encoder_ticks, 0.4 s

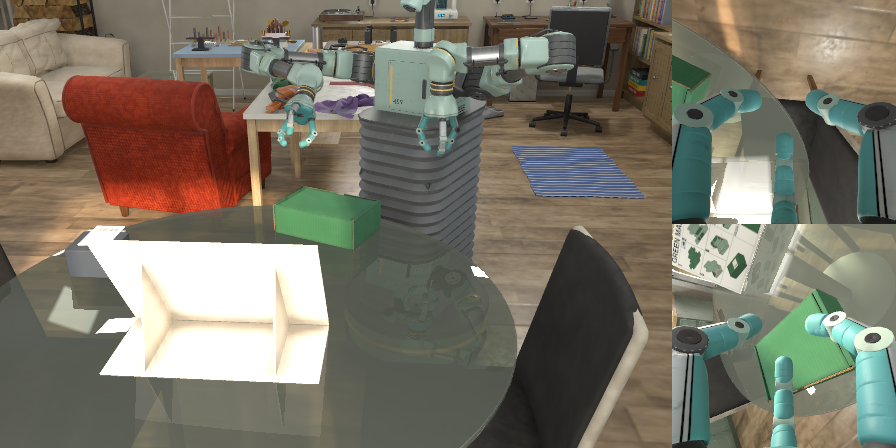R joints 102 48 -101 131 58 -73 -80, 557 -122 233, 79 31 -53, -49 -20 -85, 44, tips 0 -30 146, 26 15 147, -26 15 146. L joints 126 52 -112 125 143 -101 74, 379 245 219, 0 0 -100, -91 42 0, 44, tips 0 30 147, 26 -15 147, -26 -15 146. Torso joints 263. Base. Camera 1919 982 762, -74 -52 -41, -57 82 -2
3207,2594,902,3543,2704,1218,1139,44,0,-30,146,26,15,147,-26,15,146,3487,2640,769,3472,3676,898,2893,44,0,30,147,26,-15,147,-26,-15,146,263,0,0,2048

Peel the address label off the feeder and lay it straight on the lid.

3205,2597,902,3540,2702,1225,1133,44,0,-30,146,26,15,147,-26,15,147,3486,2634,769,3468,3677,898,2894,44,0,30,147,27,-16,147,-26,-14,146,263,30,-53,2062
